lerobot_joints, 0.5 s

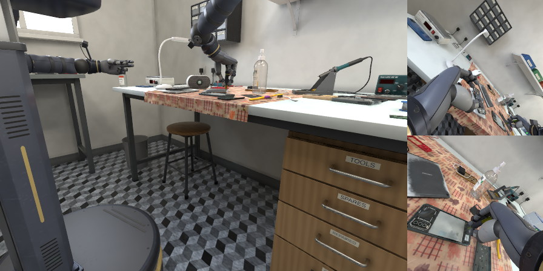R joints 75 55 -113 112 16 -70 111, 528 -291 816, 16 -6 -99, 89 -41 17, 3, tips 15 37 124, 24 54 125, 6 55 125, -10 43 56, -22 42 51. L joints -17 27 7 103 120 -36 -3, 471 229 904, 29 -96 0, -96 -29 0, 35, tips 15 -22 124, 24 -72 125, 6 -72 125, -10 -40 66, -22 -39 59. Torso joints 704. Base. Camera -283 -670 856, 82 49 -29, 52 -86 0
{"right_j1.pos": 75.0, "right_j2.pos": 55.1, "right_j3.pos": -112.6, "right_j4.pos": 111.9, "right_j5.pos": 15.9, "right_j6.pos": -70.3, "right_j7.pos": 111.2, "right_grip.pos": 3, "right_thumb_x.pos": 15.4, "right_thumb_y.pos": 36.7, "right_thumb_z.pos": 123.8, "right_index_x.pos": 24.4, "right_index_y.pos": 54.1, "right_index_z.pos": 125.4, "right_middle_x.pos": 6.4, "right_middle_y.pos": 54.7, "right_middle_z.pos": 125.1, "right_ring_x.pos": -10.0, "right_ring_y.pos": 42.9, "right_ring_z.pos": 55.8, "right_little_x.pos": -21.9, "right_little_y.pos": 42.0, "right_little_z.pos": 50.7, "left_j1.pos": -16.6, "left_j2.pos": 26.5, "left_j3.pos": 7.0, "left_j4.pos": 103.1, "left_j5.pos": 119.8, "left_j6.pos": -36.3, "left_j7.pos": -3.1, "left_grip.pos": 36, "left_thumb_x.pos": 15.4, "left_thumb_y.pos": -22.1, "left_thumb_z.pos": 124.1, "left_index_x.pos": 23.6, "left_index_y.pos": -72.0, "left_index_z.pos": 125.2, "left_middle_x.pos": 6.0, "left_middle_y.pos": -71.9, "left_middle_z.pos": 125.3, "left_ring_x.pos": -9.7, "left_ring_y.pos": -39.9, "left_ring_z.pos": 65.7, "left_little_x.pos": -21.6, "left_little_y.pos": -38.5, "left_little_z.pos": 59.3, "t1.pos": 703.7, "forward.pos": 0.0, "left.pos": 0.0, "turn_left.pos": 0.0}

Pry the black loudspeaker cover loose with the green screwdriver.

{"right_j1.pos": 75.0, "right_j2.pos": 55.9, "right_j3.pos": -112.6, "right_j4.pos": 112.1, "right_j5.pos": 15.7, "right_j6.pos": -69.8, "right_j7.pos": 110.9, "right_grip.pos": 0, "right_thumb_x.pos": 15.8, "right_thumb_y.pos": 47.8, "right_thumb_z.pos": 119.9, "right_index_x.pos": 22.4, "right_index_y.pos": 47.9, "right_index_z.pos": 123.5, "right_middle_x.pos": 6.2, "right_middle_y.pos": 49.1, "right_middle_z.pos": 122.2, "right_ring_x.pos": -10.5, "right_ring_y.pos": 42.5, "right_ring_z.pos": 56.1, "right_little_x.pos": -21.5, "right_little_y.pos": 42.1, "right_little_z.pos": 50.5, "left_j1.pos": -16.6, "left_j2.pos": 26.5, "left_j3.pos": 7.0, "left_j4.pos": 103.1, "left_j5.pos": 119.8, "left_j6.pos": -36.3, "left_j7.pos": -3.1, "left_grip.pos": 36, "left_thumb_x.pos": 15.6, "left_thumb_y.pos": -22.1, "left_thumb_z.pos": 124.4, "left_index_x.pos": 23.6, "left_index_y.pos": -71.5, "left_index_z.pos": 125.2, "left_middle_x.pos": 6.0, "left_middle_y.pos": -72.0, "left_middle_z.pos": 125.3, "left_ring_x.pos": -9.8, "left_ring_y.pos": -39.9, "left_ring_z.pos": 65.7, "left_little_x.pos": -21.4, "left_little_y.pos": -39.0, "left_little_z.pos": 58.7, "t1.pos": 703.7, "forward.pos": 0.0, "left.pos": 0.0, "turn_left.pos": 0.0}
